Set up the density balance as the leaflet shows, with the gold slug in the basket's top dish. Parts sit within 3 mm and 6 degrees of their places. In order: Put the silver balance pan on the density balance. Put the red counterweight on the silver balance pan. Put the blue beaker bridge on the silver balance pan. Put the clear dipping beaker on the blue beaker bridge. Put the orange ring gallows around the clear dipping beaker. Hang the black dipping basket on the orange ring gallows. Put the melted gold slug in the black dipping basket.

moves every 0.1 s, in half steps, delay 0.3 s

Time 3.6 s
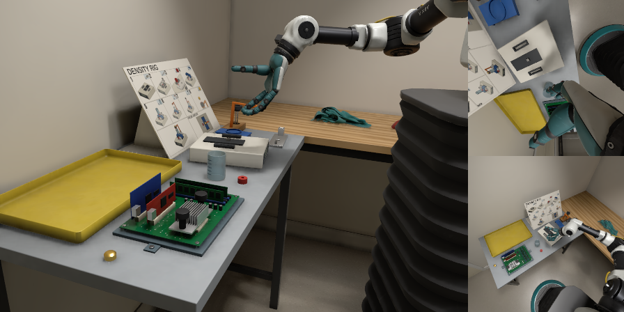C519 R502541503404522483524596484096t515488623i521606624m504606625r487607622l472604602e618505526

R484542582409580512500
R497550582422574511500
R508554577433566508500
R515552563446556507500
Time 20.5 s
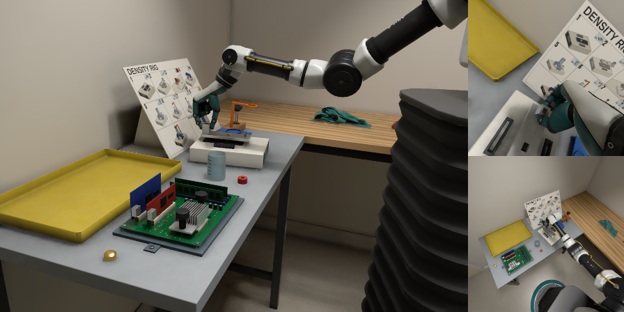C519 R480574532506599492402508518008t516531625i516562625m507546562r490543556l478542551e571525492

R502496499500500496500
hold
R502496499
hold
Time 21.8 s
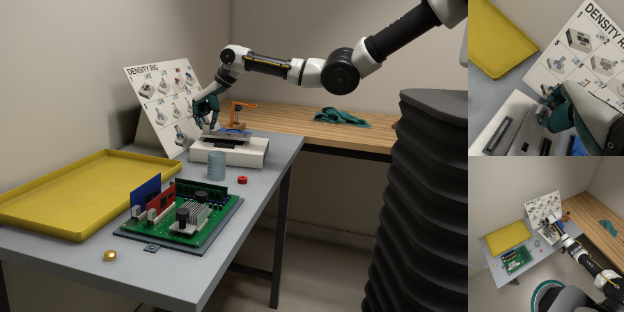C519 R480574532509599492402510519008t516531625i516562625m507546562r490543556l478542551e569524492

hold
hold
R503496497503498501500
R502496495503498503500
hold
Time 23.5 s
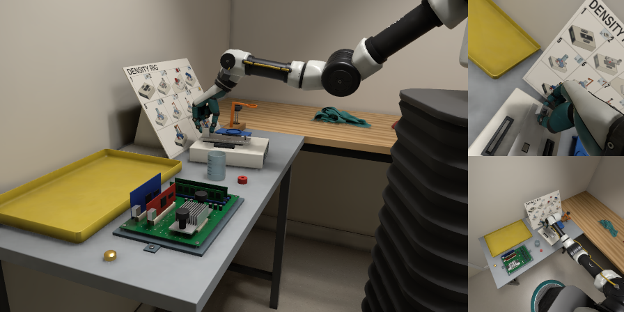C519 R480577532508599494402509519008t516531625i516562625m507546562r490543555l478542551e569525491

Rt500499500i500501500
Rt500497500i500503500
Rt500495500i500505500
Rt500487499i500513500m500499505r500498504l500498504
Rt500490499i500510500m500499506r500499503l500499503
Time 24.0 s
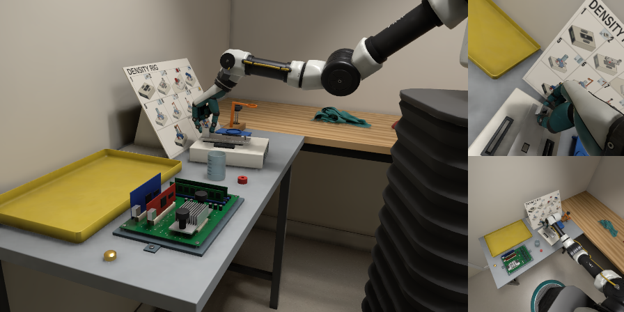C519 R480577532508599493402509519011t515529625i516564625m507546562r490543555l478542551e569525491

Rr500498507l501498506
Ri499501500m500500506r500499504
Rt500500501m500499505l500500503
Rm500499505r500500502l500500502
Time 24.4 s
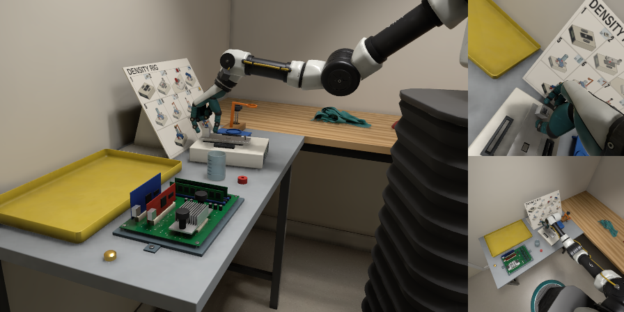C519 R480577532508599493402509519027t515518624i516575625m507544568r490541559l478540554e569524491

Rr500500502l500500502
R503494497t500501500
R501484497r500500502
R502470499r500500502l500500501
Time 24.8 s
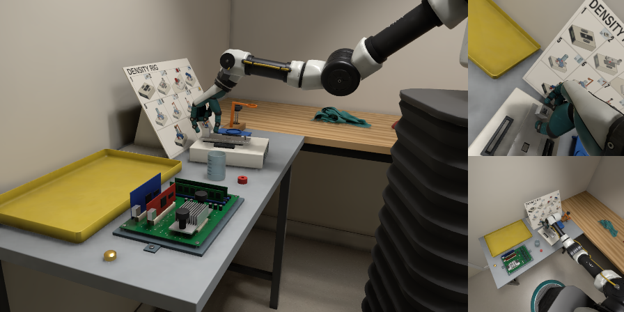C519 R480577532508599493402509519026t515518625i515575625m507543574r490540563l479539558e569524491

R503452497499502503500
R508444488497504503500
R527466466488512508500
R545496443482518513500
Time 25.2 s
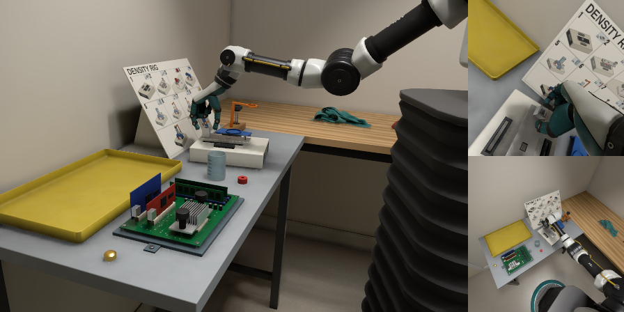C519 R480572532507599493402509519026t515519625i515575625m507543574r490540566l478539559e570525492

R558522428476522515500
R558526424474524516500
R560530423474526516500
R558530424474526516500
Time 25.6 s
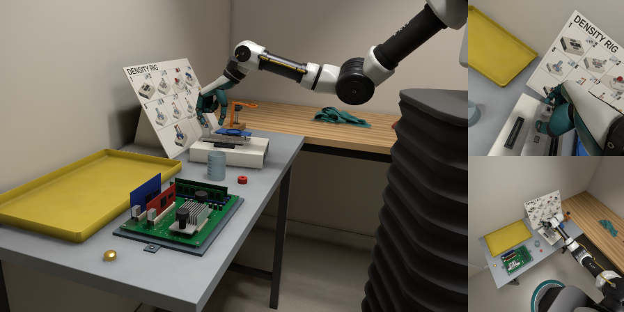C519 R487570522498598482404504529026t515519625i515575625m507543574r490540566l478539560e586533495

R558530424474524516500
R556528425474524516500
R554528425476522515500
R549526432478520514500
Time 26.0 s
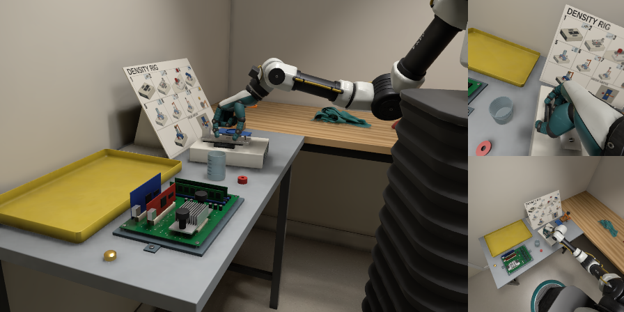C519 R499576506483593467411500546026t515519625i515575625m507543574r490540566l478539560e607541493

R542522442482518513500
R537520451485516511500
R530516458486514508500
R522512466490510507500
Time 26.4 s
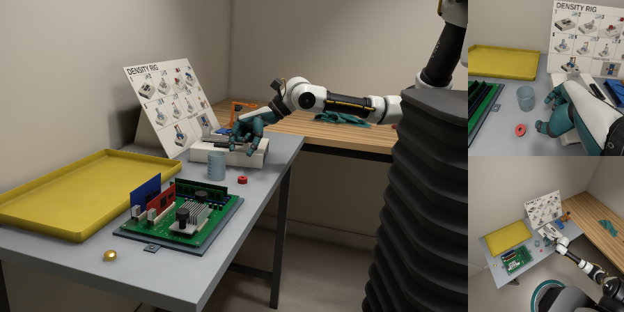C519 R510582491466583456420499560026t515519625i515575625m507543574r490540566l478539560e624546485

R513506479
R505502491498502501500
hold
hold
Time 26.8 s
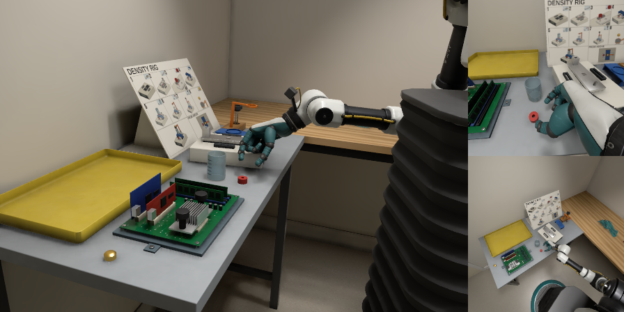C519 R514584485460579454424500565026t515519625i515575625m507543574r490540566l478539560e631548478

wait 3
R497498499
R495500498
hold
hold
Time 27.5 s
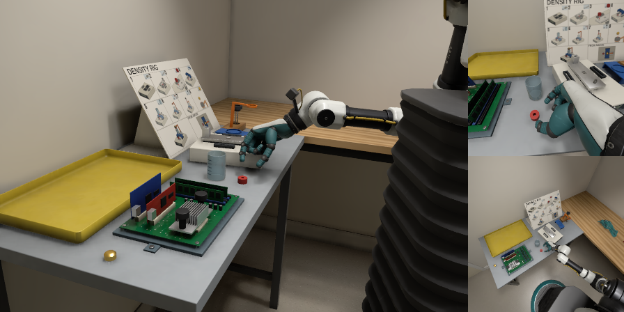C519 R514584485460579453424500565026t515519625i515575625m507543574r490540566l478539560e631548478

hold
R491512491
R483528481
R480536476498500501500
